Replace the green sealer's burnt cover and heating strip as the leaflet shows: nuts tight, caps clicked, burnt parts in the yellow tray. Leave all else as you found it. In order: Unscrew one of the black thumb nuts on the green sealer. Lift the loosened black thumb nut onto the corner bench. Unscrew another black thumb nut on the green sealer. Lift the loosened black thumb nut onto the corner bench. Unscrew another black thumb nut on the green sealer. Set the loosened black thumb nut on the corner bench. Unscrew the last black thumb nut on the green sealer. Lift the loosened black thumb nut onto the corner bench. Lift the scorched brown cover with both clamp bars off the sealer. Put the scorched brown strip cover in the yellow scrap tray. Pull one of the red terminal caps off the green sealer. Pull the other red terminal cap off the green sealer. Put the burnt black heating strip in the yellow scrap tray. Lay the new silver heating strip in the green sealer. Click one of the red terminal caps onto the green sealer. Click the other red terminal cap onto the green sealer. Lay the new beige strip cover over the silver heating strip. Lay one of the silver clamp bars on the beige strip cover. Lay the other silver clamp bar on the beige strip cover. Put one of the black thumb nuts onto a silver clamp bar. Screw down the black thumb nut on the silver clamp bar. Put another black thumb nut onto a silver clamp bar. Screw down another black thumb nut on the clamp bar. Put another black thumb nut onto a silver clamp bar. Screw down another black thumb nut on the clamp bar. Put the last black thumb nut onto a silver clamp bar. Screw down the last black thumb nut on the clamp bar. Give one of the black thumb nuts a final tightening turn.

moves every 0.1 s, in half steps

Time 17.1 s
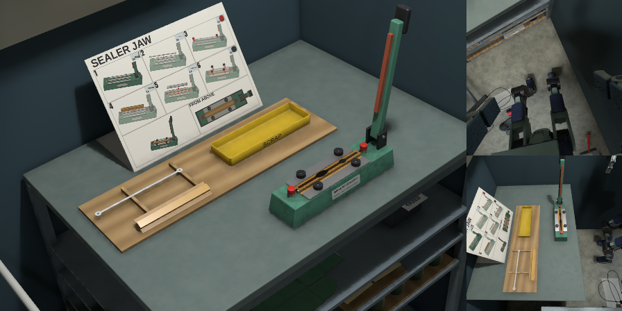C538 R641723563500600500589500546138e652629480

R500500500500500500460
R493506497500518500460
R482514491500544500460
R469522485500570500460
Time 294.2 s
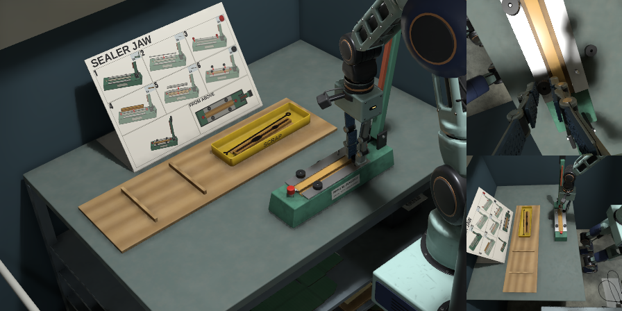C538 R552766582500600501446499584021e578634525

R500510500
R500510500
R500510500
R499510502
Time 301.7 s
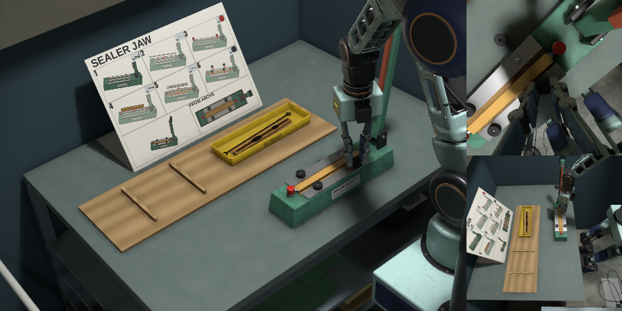C538 R552768582500600499600500507019e569635524

R501498503502622501500
R501498503502620501500
R501498503502620501500
R501498503502620501500
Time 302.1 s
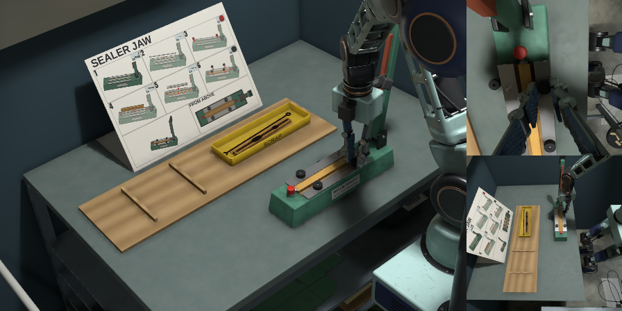C538 R552768582500600499567499426019e564636522

R501498503502620501500
R501498503502620501500
R502498501500618500500
R502498501500618500500
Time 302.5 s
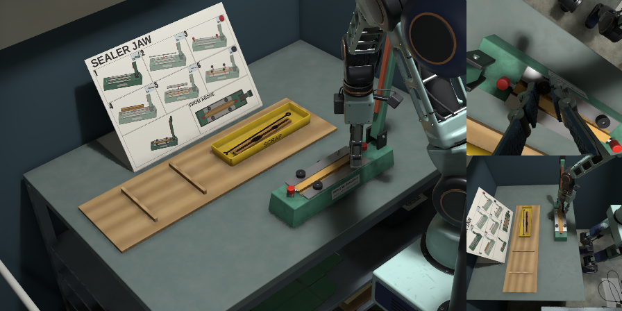C538 R552768582500600500483500401019e558637520

R502498501500618500500
R502498501500618500500e457514483
R502498501500612500500
R502498501500570500500
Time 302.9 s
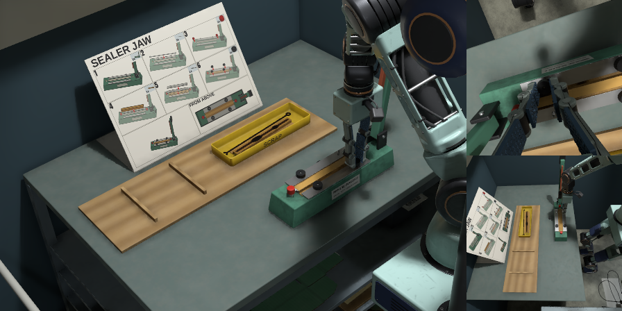C538 R552768583499600500416499445019e550640517

hold
hold
hold
R503498499501450498510
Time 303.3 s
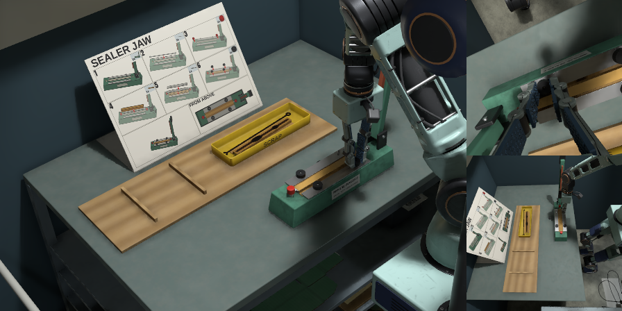C538 R552768583500600500416500446019e549641516

R503498499501400498500
R502498501500380500500
R498500499498380499500
R498500499500380500500
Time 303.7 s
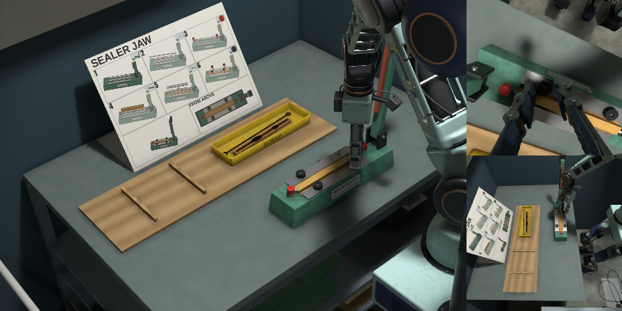C538 R552768583500600500489500401029e556638519

R498500499500382500500
R500500500500380500500
R500500500500382500500
R500500500500380500500
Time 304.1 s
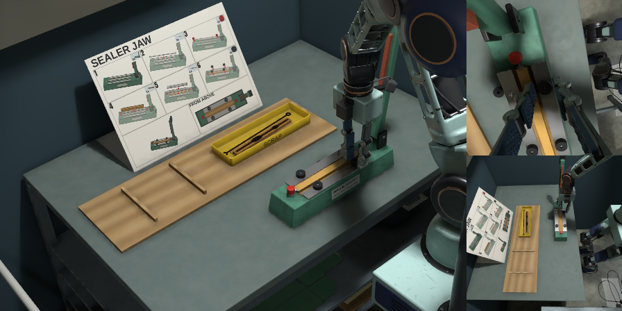C538 R552768583500600500571500429029e563636521

R500500500500382500500
R500500500500380500500
R500498500500382500500
R500500500501382498500
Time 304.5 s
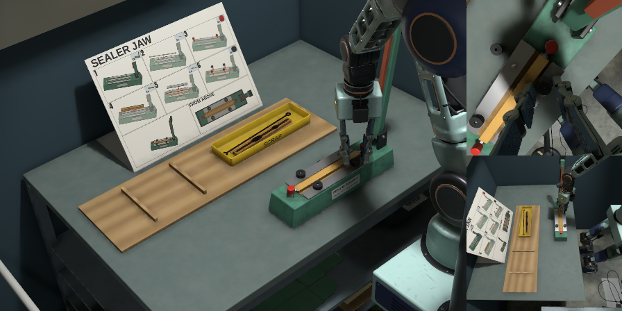C538 R552768583500600500599500511029e568635523

R500500500501382498500
R500500500498380499500
R500500500498382499500
R500500500500382500500
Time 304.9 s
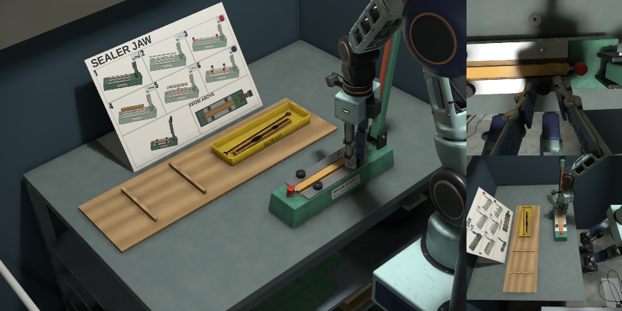C538 R552768583500600500553500585029e572635525

R500500500500382500500
R500500500500380500500
R500500500500398500482
R500500500500482500500
